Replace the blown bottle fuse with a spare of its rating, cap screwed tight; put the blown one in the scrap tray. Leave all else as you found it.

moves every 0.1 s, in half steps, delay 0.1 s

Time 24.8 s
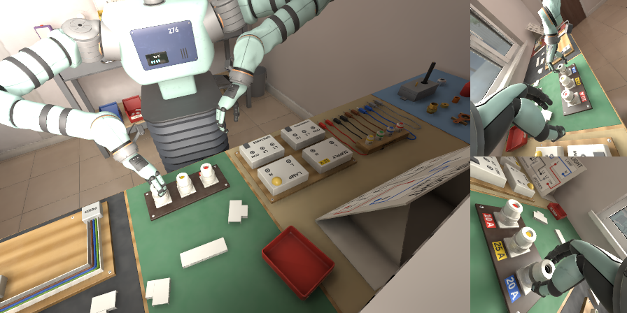C544 R432629359500600501558500418042t513512605i518566605m503566605e347561378 L487602392500600499560501580043t512488604i518432605m504432605e560532447

R502496500496532499500
hold
hold
hold
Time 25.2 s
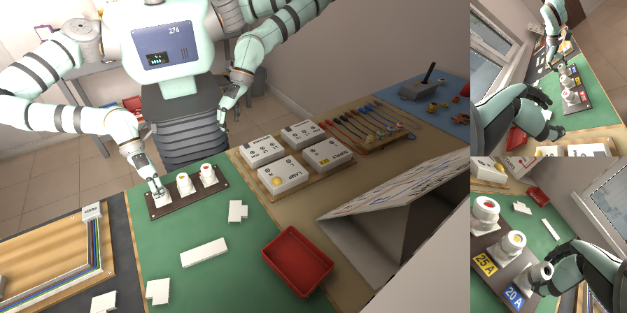C544 R432629359500600499552499414042t513512605i518566605m503566605e348563377 L488602392500600499560501580043t512488604i518432605m504432605e560532447

hold
Rt500504500i500496500m500496500
Rt500505500i500495500m500495500
R500498502500496500500i500495500m500495500
R500498502500494500500t499505500i500494500m500495500
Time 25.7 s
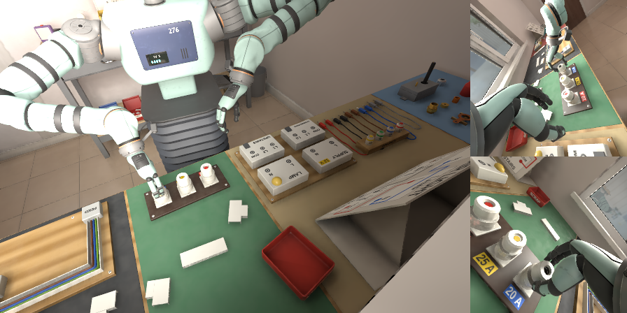C544 R432629359500600499552500415035t513515605i518563606m503563605e348563377 L488602392500600499560501580043t512488604i518432605m504432605e560532447

R500496502500490500500t499505500i500494500m500495500
R500496502500480500500t499500500i500499500m500499500
R497498504500460500500t500508498i500495498m500498499
R497498504500440500500t501516496i499490497m501496498
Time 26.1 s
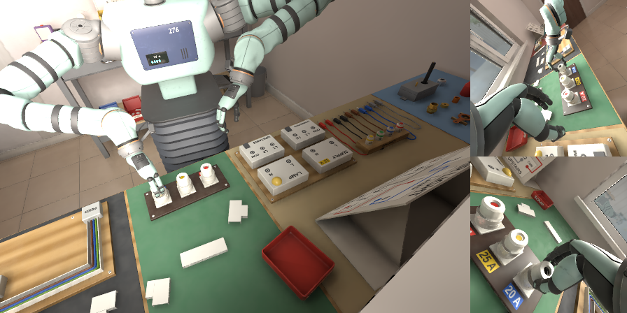C544 R432629359500600500563500422032t513516605i518561606m503560606e346561378 L488602392500600499560501580043t512488604i518432605m504432605e560532447

R497498504502426500500t501521494i499486496m501493497
R497498506502420500500e510436492
R497496506502422500500i500485497m500491498
R496496501500430500500i500485496e525462488
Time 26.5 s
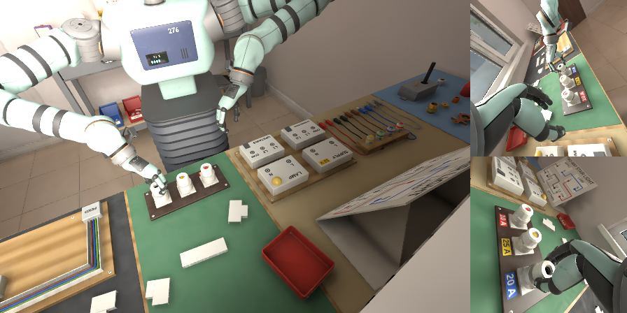C544 R432629360499600500594501467029t513520604i518560605m503561605e347549377 L487602392500600499560501580043t512488604i518432605m504432605e560532447

R496496499498434500500e502518498
R496496501500432500500
R496496501502418500500
R496496501502400500500
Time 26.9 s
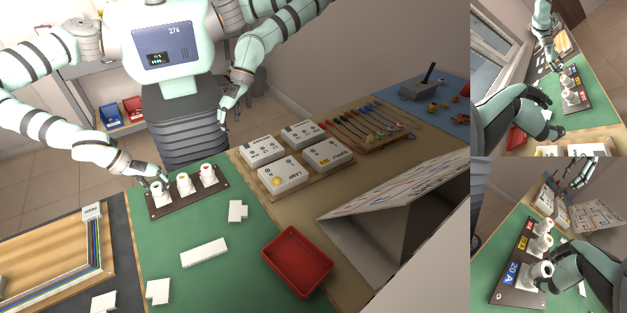C544 R432629359499600499598501519028t514519604i518560605m503560606e349556376 L488602392500600499560501580043t512488604i518432605m504432605e560532447

R496496501502390500500
R496496501500388500500e582524476
R496496501500388502500
R496496501500388502500
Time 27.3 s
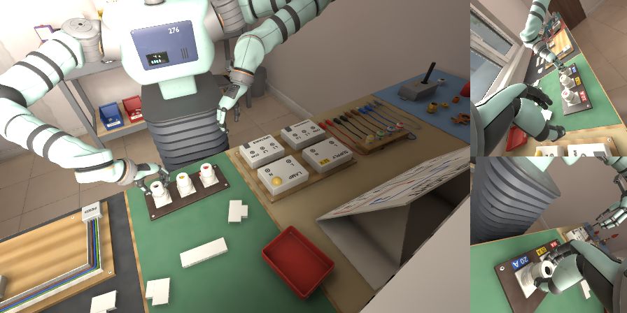C544 R432629359501600500554500584028t513520604i518560605m503560606e365562372 L488602392500600499560501580043t512488604i518432605m504432605e560532447

R496496501500390502500
R496496501500390502500e589494494
R496496499498390502500
R498496500498390502500
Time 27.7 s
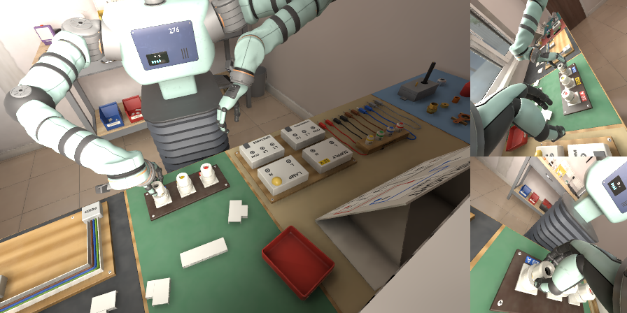C544 R432629359501600500463500593028t512519604i518559605m503560606e382562370 L488602392500600499560501580043t512488604i518432605m504432605e560532447

R498496500498390502500e550492503
R498496500500390502500
R498496500500390502500
R498496500500392500500e500498500
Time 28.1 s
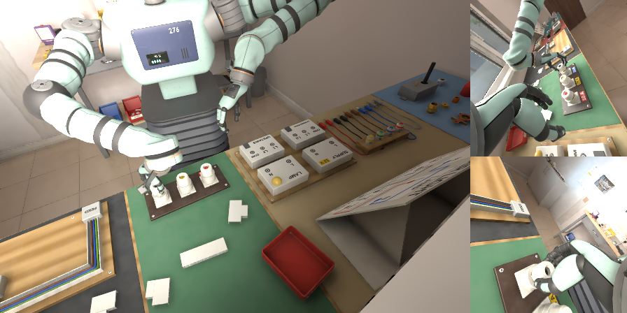C544 R432629359500600500410500544028t512519604i518559605m503560606e389561371 L488602392500600499560501580043t512488604i518432605m504432605e560532447

R498498502500392500500e486500497
R498496502500396500500
R498492502500432500500
R498488502
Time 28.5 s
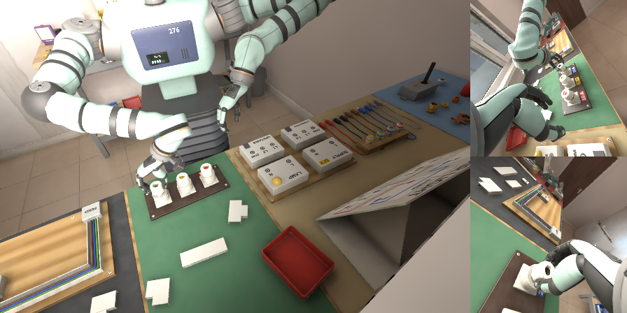C544 R432628358500600500406500465028t512518604i518559605m503559606e385563370 L488602392500600499560501580043t512488604i518432605m504432605e560532447

R498492502500498500500
R500496502
Rt503520495i499488497m501492497
hold
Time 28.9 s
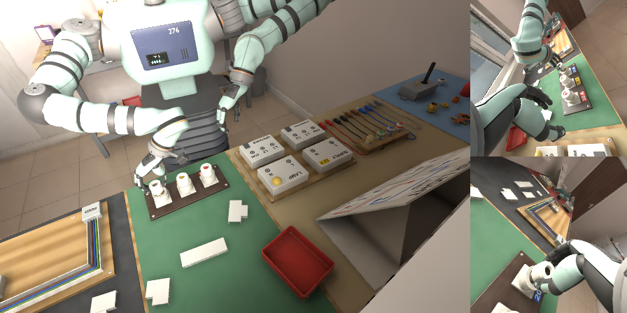C544 R432627358499600500407499464028t513518604i518559605m503559605e385563370 L488602392500600499560501580043t512488604i518432605m504432605e560532447

hold
hold
hold
hold
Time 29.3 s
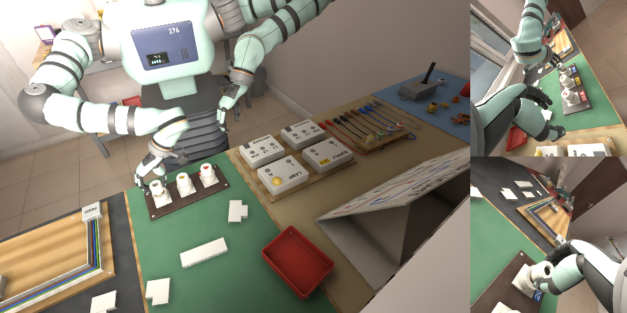C544 R432627358499600500407499464029t514518604i518559605m503559605e385562370 L488602392500600499560501580043t512488604i518432605m504432605e560532447

R496496501
hold
hold
hold
R499474504 L477500490
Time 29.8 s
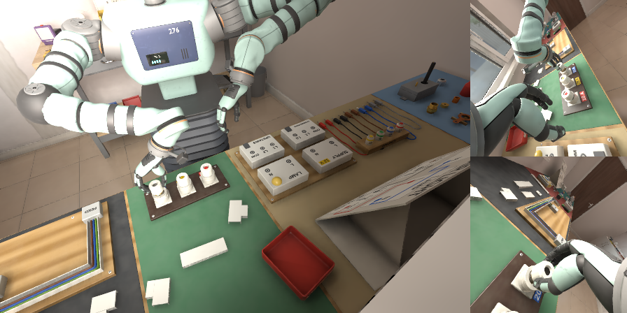C544 R432627358500600500407500464029t514518604i518559605m503559605e384562370 L488602392500600499560501580043t512488604i518432605m504432605e560532447

R496452501500502500500 L455502478
R474438485500518500500 L434504463
R449434470500538498500e472424497 L415506454
R429442456500556498500 L406506448500500500500
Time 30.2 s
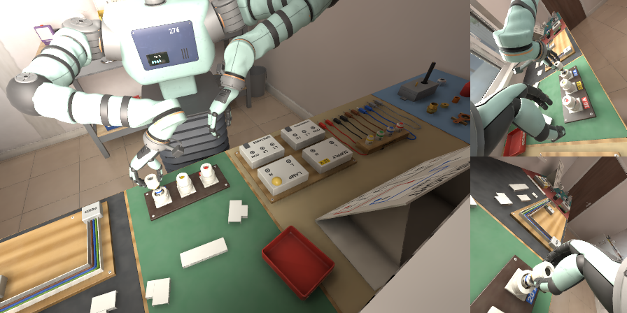C544 R429617356500600500404500473028t514518604i518558605m503559605e381549369 L477603386500600500560500580043t512488604i518432605m504432605e552534431

R418452448500564500500 L402504447
R416462448500566500500 L402506447
R423468453500562500500 L402508447
R439474464500548500500 L404510448500500500500e404514436
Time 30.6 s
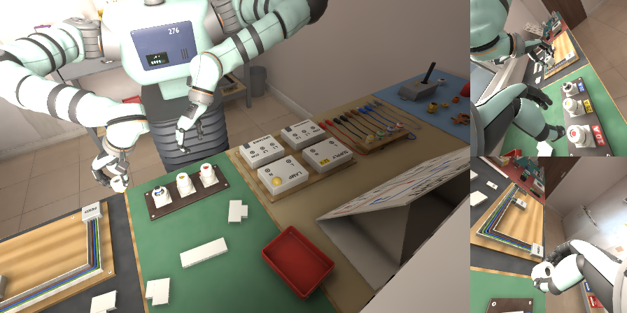C544 R411608345501600500402501520028t514518604i518558605m503559605e371540371 L456606374500600501560499580043t512488604i518432605m504432605e534538414

R458482476500534500500 L408514449e404516446
R479490490 L413522452
R496494499500504502500 L422530457
R502496502 L450536473
